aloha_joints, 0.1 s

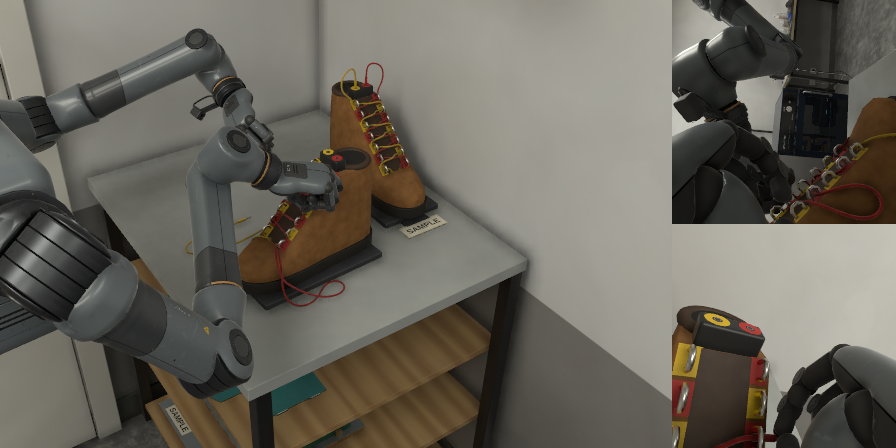R joints 33 11 -47 99 -23 -97 88, 604 -26 164, 37 3 -93, 77 -57 29, 0, tips 17 39 107, 24 51 108, 6 44 66, -13 42 59. L joints 36 45 -17 89 115 -82 -112, 596 127 193, 41 -61 -68, 65 71 -25, 4, tips 17 -32 108, 25 -60 109, 6 -44 75, -13 -40 67. Torso joints 662. Base. Camera -99 -944 951, 51 64 -58, 78 -62 0
[0.628, 0.777, -0.292, 1.550, 2.009, -1.431, -1.961, 0.04, 0.017, -0.032, 0.108, 0.025, -0.060, 0.109, 0.006, -0.044, 0.075, -0.013, -0.040, 0.067, 0.568, 0.184, -0.817, 1.725, -0.399, -1.693, 1.529, 0.00, 0.017, 0.039, 0.107, 0.024, 0.051, 0.108, 0.006, 0.044, 0.066, -0.013, 0.042, 0.059, 0.662, 0.000, 0.000, 0.000]

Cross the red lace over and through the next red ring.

[0.625, 0.784, -0.301, 1.565, 1.995, -1.400, -1.896, 0.04, 0.017, -0.032, 0.108, 0.025, -0.060, 0.109, 0.006, -0.044, 0.075, -0.013, -0.040, 0.066, 0.565, 0.189, -0.814, 1.729, -0.398, -1.690, 1.527, 0.00, 0.018, 0.040, 0.106, 0.024, 0.049, 0.107, 0.006, 0.044, 0.066, -0.014, 0.042, 0.059, 0.662, 0.000, 0.000, 0.000]
